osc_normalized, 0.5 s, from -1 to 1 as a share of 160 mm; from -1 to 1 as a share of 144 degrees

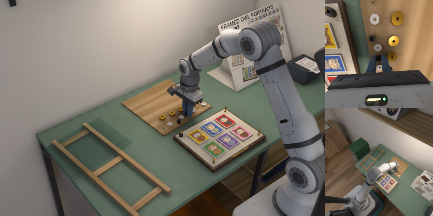R 616 8 22, 0 1 -100, 100 10 0, 14. Base. Camera -319 810 1032, 63 -46 -63, -58 -81 0

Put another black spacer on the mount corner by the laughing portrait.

[-0.182, 0.061, 0.365, 0.000, 0.000, 0.000, 0.88, 0.000, 0.000, 0.000]
